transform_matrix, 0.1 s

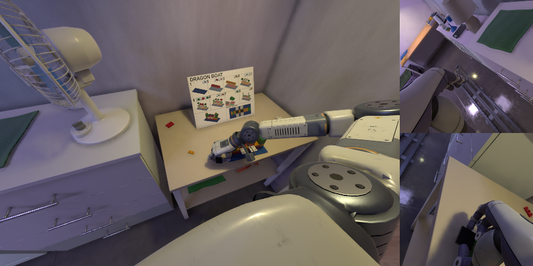R 365 -283 24, 0 0 -100, 49 87 0, 15, tips 18 25 107, 18 67 108, 6 44 67, -9 40 59, -21 39 53. L 324 242 522, -5 4 -100, -45 -89 -2, 96, tips 15 12 123, 21 -106 124, 4 -106 125, -13 -107 122, -28 -104 102. Base. Head -29 48. Camera 119 -39 601, 58 -33 -75, -49 -87 0
right matrix: -0.873 0.488 -0.003 0.365 0.488 0.873 0.000 -0.283 0.002 -0.002 -1.000 0.024; gripper: 0.015; thumb: 0.018 0.025 0.107; index: 0.018 0.067 0.108; middle: 0.006 0.044 0.067; ring: -0.009 0.040 0.059; little: -0.021 0.039 0.053
left matrix: 0.890 -0.454 -0.049 0.324 -0.452 -0.891 0.043 0.242 -0.063 -0.017 -0.998 0.522; gripper: 0.096; thumb: 0.015 0.012 0.123; index: 0.021 -0.106 0.124; middle: 0.004 -0.106 0.125; ring: -0.013 -0.107 0.122; little: -0.028 -0.104 0.102
base: 0.000 0.000 0.000
head: -0.511 0.840

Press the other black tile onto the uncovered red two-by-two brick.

right matrix: -0.806 0.592 -0.002 0.366 0.592 0.806 0.000 -0.296 0.002 -0.001 -1.000 0.064; gripper: 0.001; thumb: 0.018 0.030 0.105; index: 0.018 0.062 0.106; middle: 0.006 0.044 0.064; ring: -0.009 0.041 0.057; little: -0.021 0.040 0.052
left matrix: 0.890 -0.454 -0.048 0.323 -0.452 -0.891 0.043 0.242 -0.063 -0.017 -0.998 0.522
head: -0.509 0.840
